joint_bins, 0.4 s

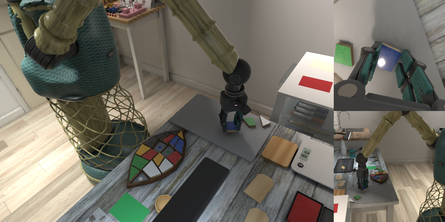R joints 131 -4 1 92 3 -39 65, 820 -180 54, 1 0 -100, -90 -43 -1, 39. Torso joints 531. Camera 868 -811 668, -34 68 -65, 93 36 -10

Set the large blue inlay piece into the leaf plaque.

138 141 135 143 107 133 87 76 128
